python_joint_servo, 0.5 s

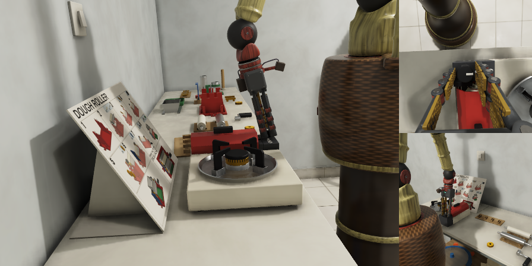R joints -45 16 48 94 7 33 14, 312 308 104, -20 -10 -98, -42 91 -1, 41. Torso joints 342. Base. Camera 59 1249 371, 43 -86 -27, -90 -43 -7
arm.servo_j([-0.785, 0.280, 0.842, 1.649, 0.122, 0.581, 0.238])
arm.gripper.move(0.041)
torso.move(0.342)
base.move(0.000, 0.000, 0.000)

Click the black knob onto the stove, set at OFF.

arm.servo_j([-0.782, 0.241, 0.828, 1.674, 0.121, 0.603, 0.238])
arm.gripper.move(0.048)
